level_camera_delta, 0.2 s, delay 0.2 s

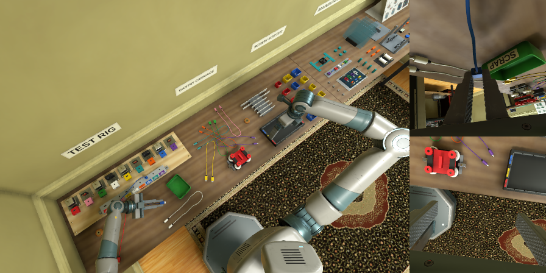R 391 949 454, 0 100 0, 81 0 58, 128. L -260 1280 128, 75 64 17, -15 -8 98, 16. Base. Camera 1353, 0 92 40, 100 0 0

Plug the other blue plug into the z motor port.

R500500500500500500500 L496424593534522555484 B500500500
